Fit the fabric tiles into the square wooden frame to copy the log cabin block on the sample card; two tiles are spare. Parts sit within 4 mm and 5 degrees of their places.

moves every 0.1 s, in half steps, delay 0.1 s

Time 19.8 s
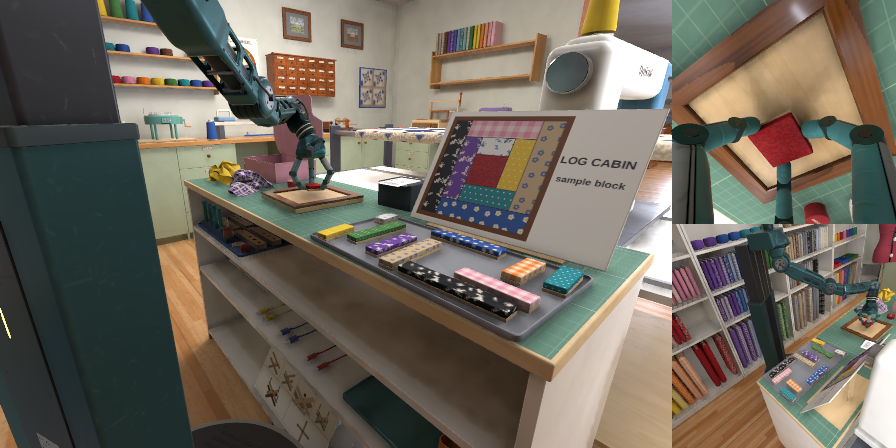C518 R480558511500600500410500544056t500461646i527516644m467519646e451495454

R496510497m508492497
R496510497500498500500m508492497
R498510496500496502500m508492497
R498510496m507492497
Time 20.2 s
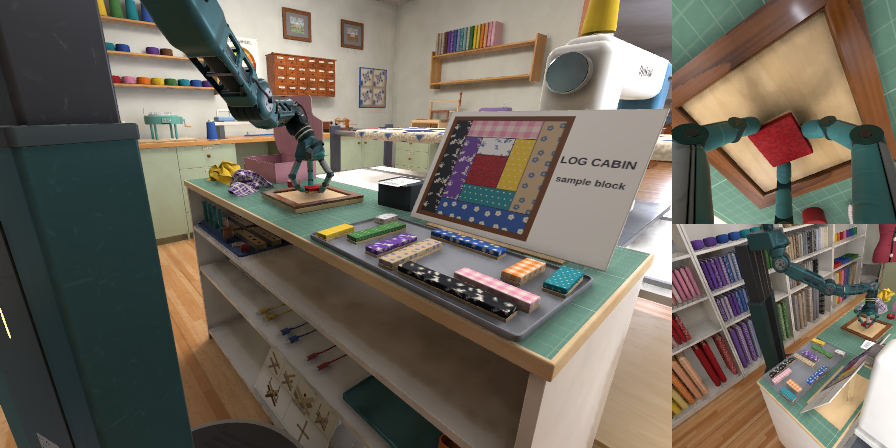C518 R479560510500600500410500543056t500461646i527516644m467519646e451496453

R500510498m507492497
R500510500m507492497
R500508500m507492497
Rm507492497
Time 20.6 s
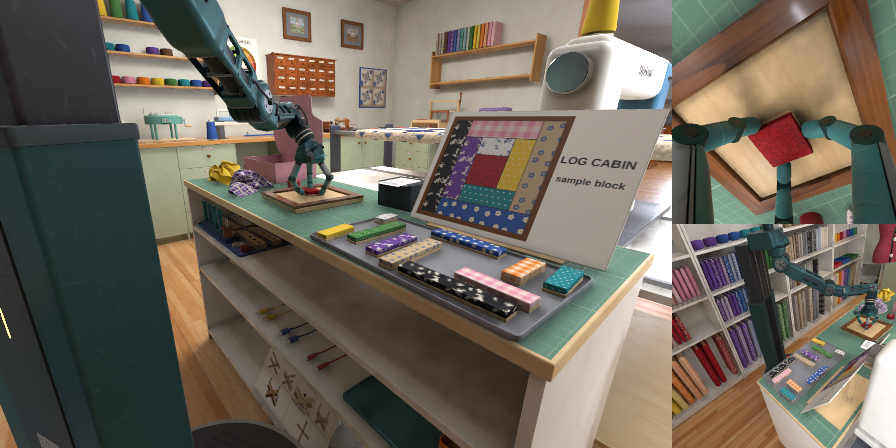C518 R479562510499600500409499542056t500461646i527516644m467519646e451496453

R500504500m507493498
R500504500m507493498
Rm507493498
Ri497499499m507493498
